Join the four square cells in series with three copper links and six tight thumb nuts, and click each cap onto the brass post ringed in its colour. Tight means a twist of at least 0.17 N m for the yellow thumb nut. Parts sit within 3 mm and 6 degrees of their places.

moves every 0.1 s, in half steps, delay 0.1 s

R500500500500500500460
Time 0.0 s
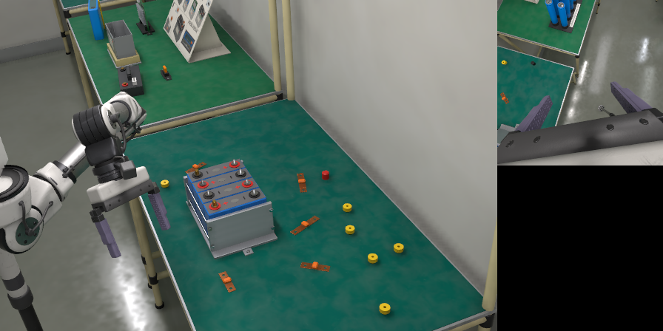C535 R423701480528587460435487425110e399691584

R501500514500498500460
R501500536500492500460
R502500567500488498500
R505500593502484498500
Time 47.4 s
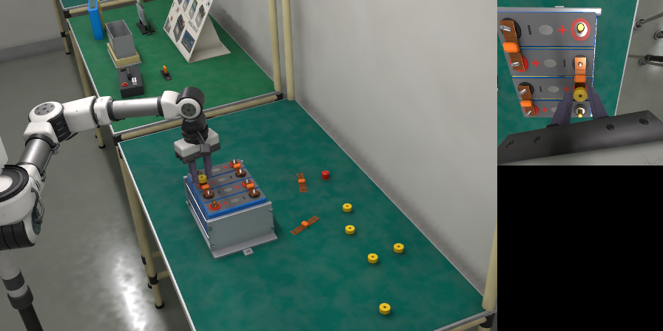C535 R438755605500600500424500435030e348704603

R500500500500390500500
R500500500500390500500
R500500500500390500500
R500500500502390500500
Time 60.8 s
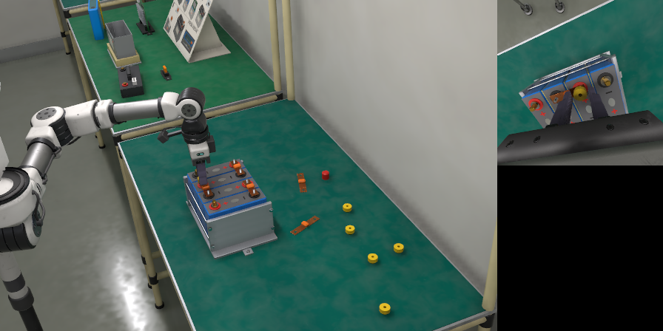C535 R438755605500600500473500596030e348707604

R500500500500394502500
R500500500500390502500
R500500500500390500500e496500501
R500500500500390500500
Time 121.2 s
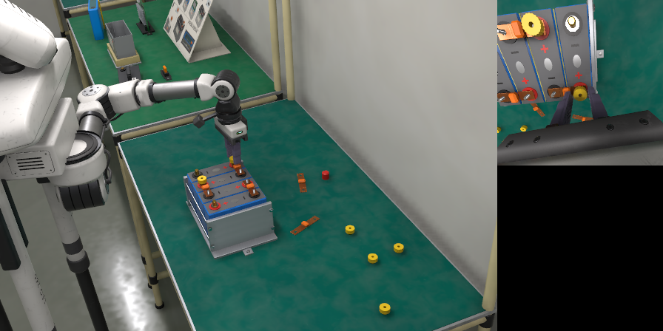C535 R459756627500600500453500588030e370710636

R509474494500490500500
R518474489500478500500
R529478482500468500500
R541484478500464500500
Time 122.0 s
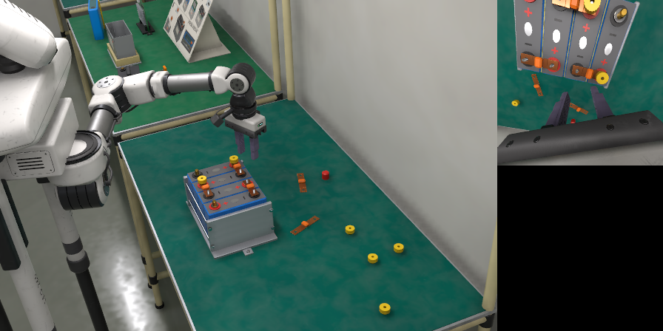C535 R471749620500600500424500566040e383704636

R555522468500462500500
R553526468500462500500
R555528468500460500500
R555528468502460500500
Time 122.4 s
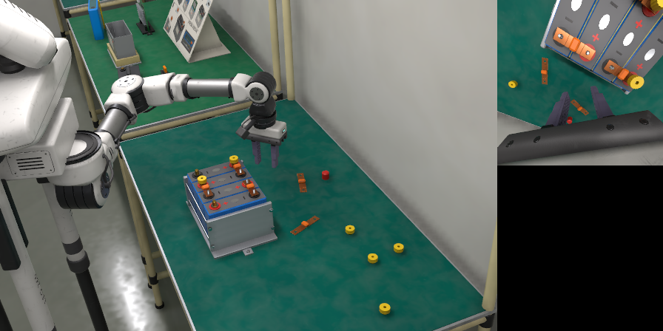C535 R483753613500600500409500541040e396704634

R553528468502462500500
R553530468500462500500
R555530468500462498500
R555530468500462498500
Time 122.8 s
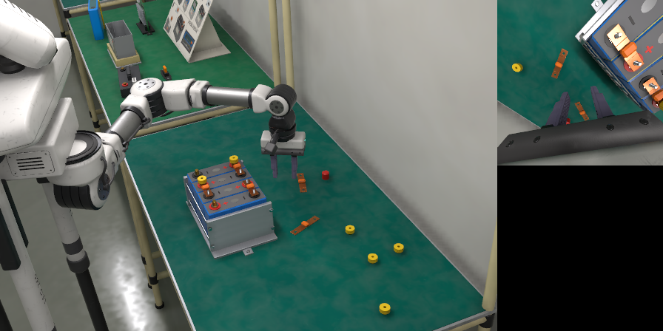C535 R495759606499600500401499513040e409706631

R553528468500462500500
R553528468502462500500
R555530468502462500500
R555530468500462498500
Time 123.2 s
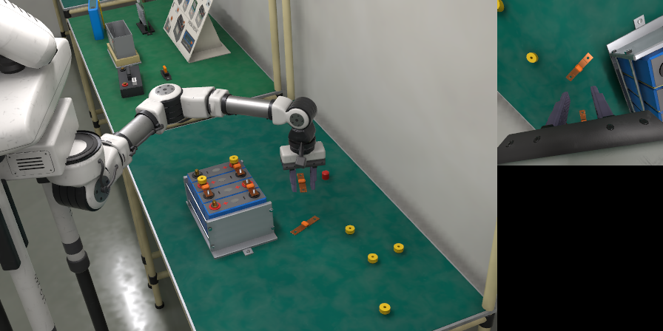C535 R507766599499600500401499484040e421709625

R553530468500462498500
R553528468502462500500
R555528468502462500500
R553530468500462500500
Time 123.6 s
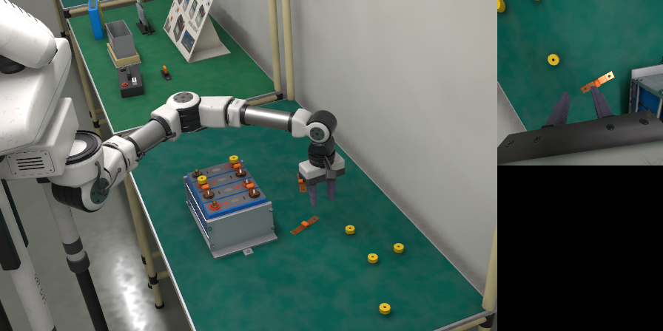C535 R519772592499600500410499456040e433712618

R550532471500462498500
R546532473502464498500
R537530479502468500500
R528526485500474500500
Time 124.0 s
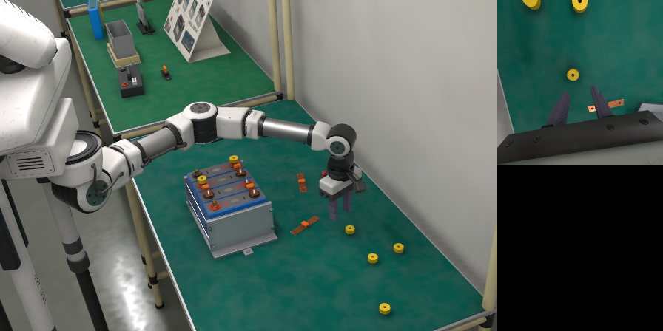C535 R530779585499600500426500432040e443715609

R517520491500482498500
R509514494502490498500
R506508497502494500500
R504504497500496500500
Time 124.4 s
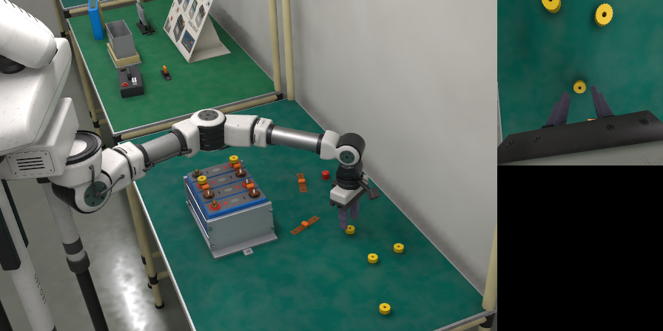C535 R534784583500600500437500422040e447718604

hold
hold
hold
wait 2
R502506500
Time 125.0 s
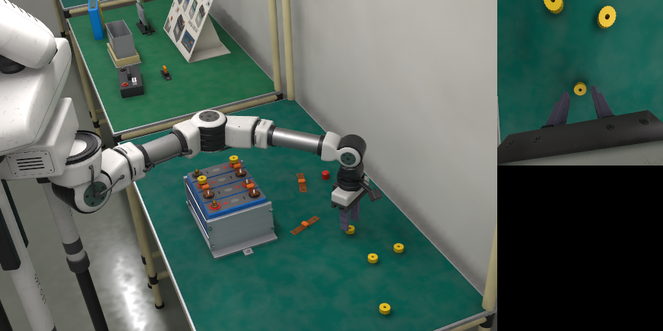C535 R534784583500600500438500421040e447718604

R502514498
R502518498
R500518498
R500514500
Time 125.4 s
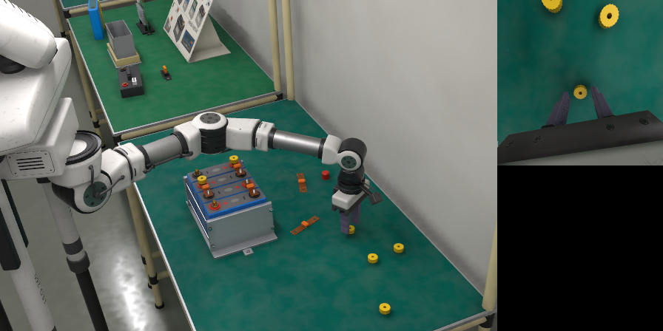C535 R535787582500600500438500421040e448720603

R500510500
hold
R500502500
R500500500500500500460
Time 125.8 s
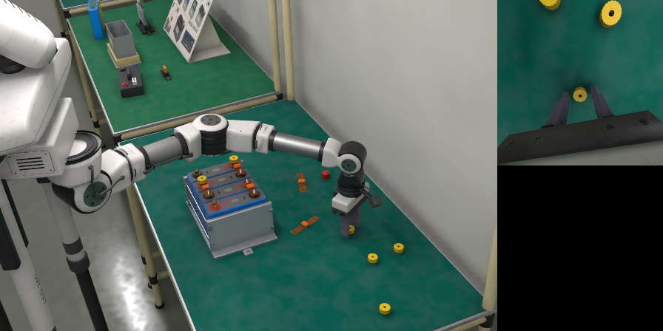C535 R535789582500600500438500421040e448720603

hold
hold
hold
hold
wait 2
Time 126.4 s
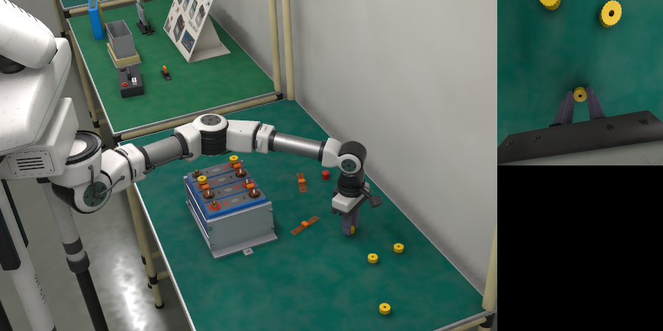C535 R535789582500600500438500421023e448720603

hold
R500490500
R498480502500498500500
R485476507500490500500
R472476513500478500500
R460472517500470500500e464494539
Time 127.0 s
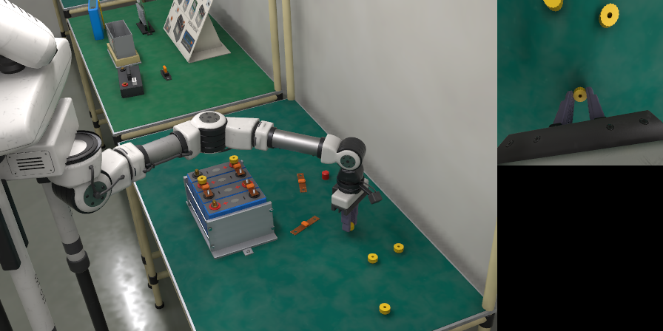C535 R534785583500600500441500419023e446719604

R455468520500464500500
R451468521500462500500
R451466523498464500500
R451468523498464502500
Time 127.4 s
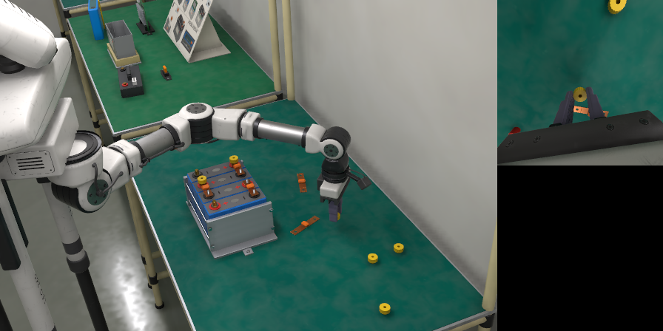C535 R524779587500600501463501407023e438716613

R451468521500462502500
R453466521500462502500
R453466523500464500500
R451468523500464500500
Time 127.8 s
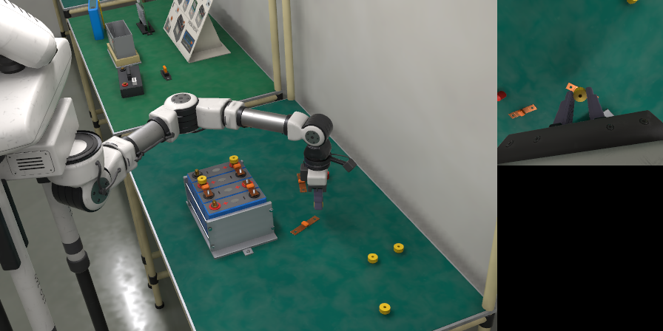C535 R514772592500600500490500400023e428712621

R451468521500462500500
R451466521498462502500
R453466523498464502500
R453466523500464500500
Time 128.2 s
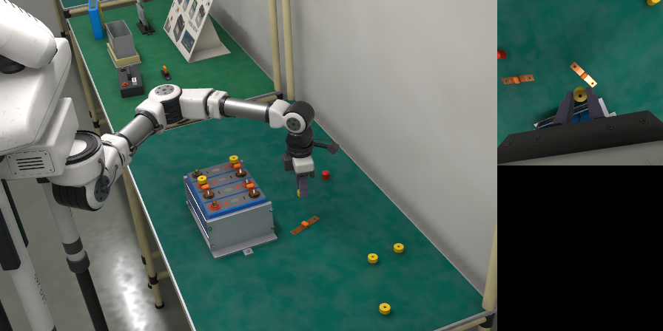C535 R503765597500600500519500402023e418709627

R451468523500462500500
R451468521500462502500
R451468523500464502500
R451468523500464500500
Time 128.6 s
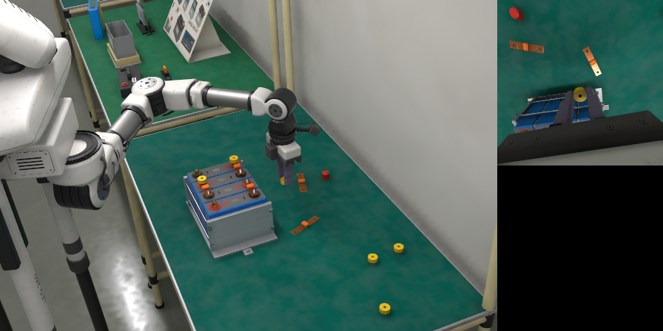C535 R492757601500600500545500411023e407704631

R451468523500462500500
R451470523500462502500
R451474523498464502500e449492509
R449482523500464500500
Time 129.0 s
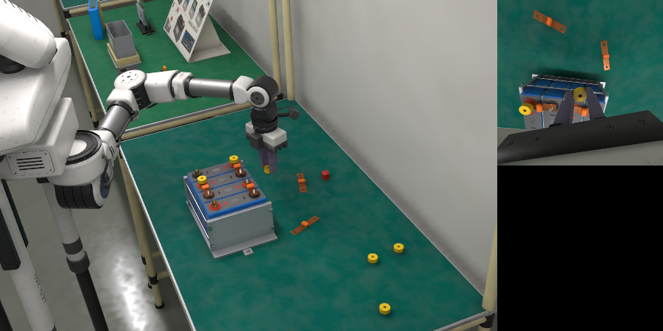C535 R482751606500600500568500427023e396700634

R447490524500462500500
R449496521500462500500
R453502521500464502500
R464508517500470502500
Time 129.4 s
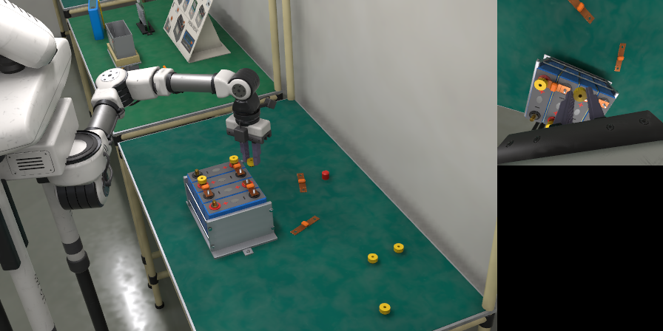C535 R471748611501600500586499449023e384699635

R474512513500476500500
R483512507500484500500
R489508506500490500500
R494504503500494500500
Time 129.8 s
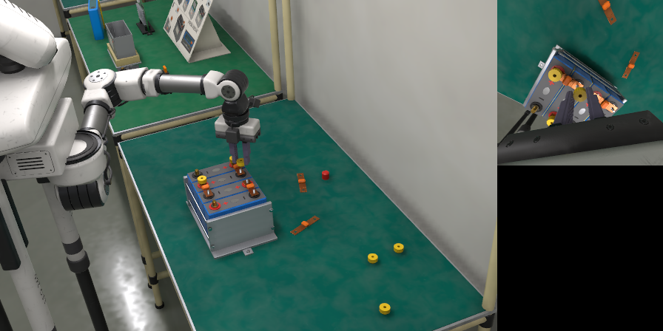C535 R464750614500600500594500466023e377699635

R498502500500496500500
R500502500
hold
hold
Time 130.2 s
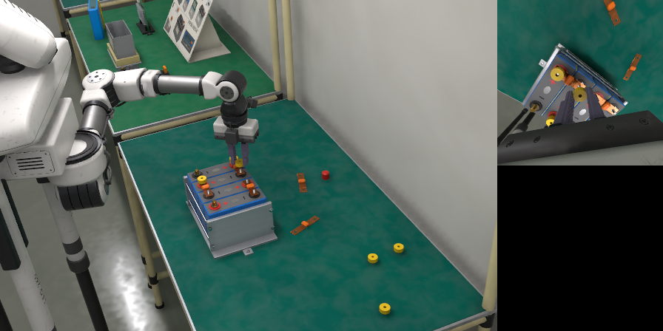C535 R464751615500600500595500469023e376699635

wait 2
R500504500
R500510500
R500512500
R500510500
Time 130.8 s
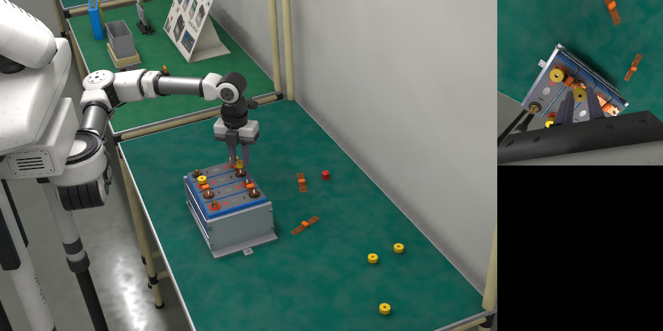C535 R464752615500600500595500469023e376700635

R500510500
R500512500
R500514500
R500512500
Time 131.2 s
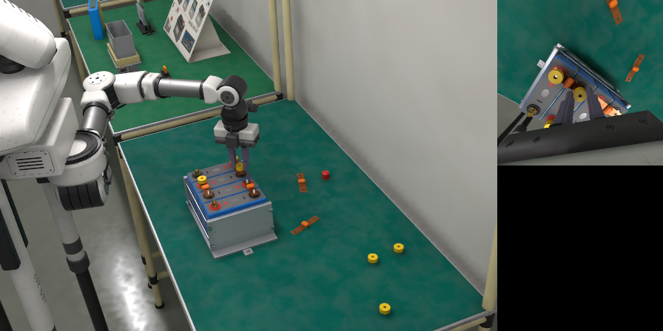C535 R463755615500600500595500469023e376701636

hold
hold
R502506500498544500500
R502506500498590500500
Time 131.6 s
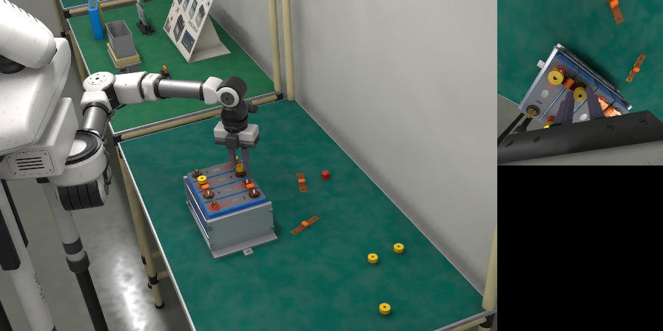C535 R463755615500600500594500466023e376701636

R502506498500608498500
R502506498500610498500e500522502
R502506498498610500500
R502504498498610500500
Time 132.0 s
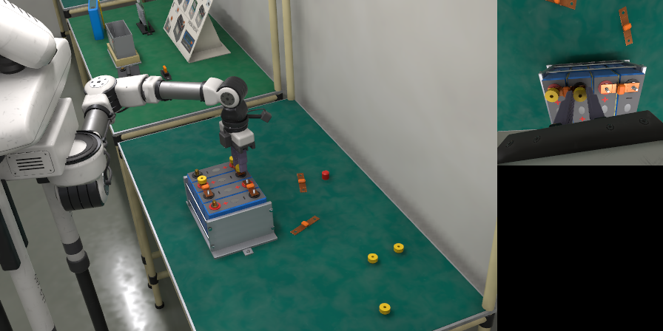C535 R464755615500600500542500409023e376704636

R502504498498610498500
R502504498498610498500
R500504498498610500500
R500504498498610500500
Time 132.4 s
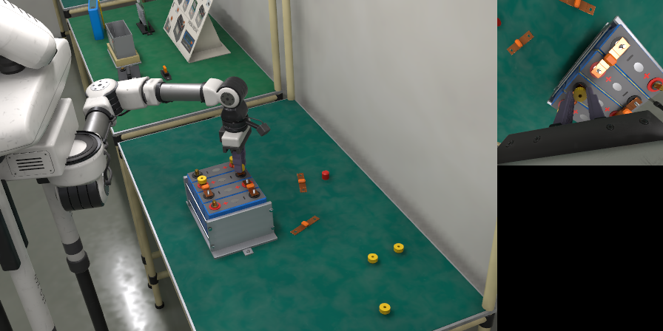C535 R464755615500600501463501407023e377706636

R500504498498610500500
R500504498498610500500e502522502
R500504498498610500500
R500502498498610500500
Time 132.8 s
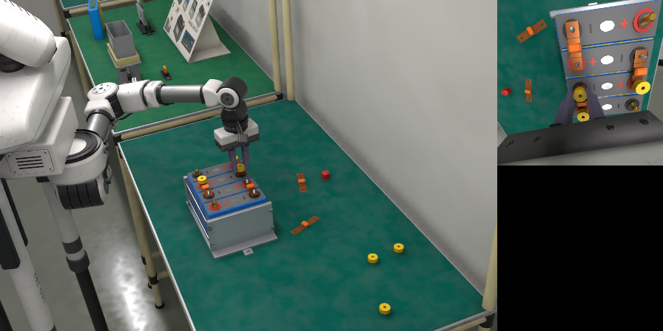C535 R463755615500600501407500463023e377709636

R500502500498610500500
R500502500498610500500
R500502500498608500500e498492498
R500502500500608500500e496478499
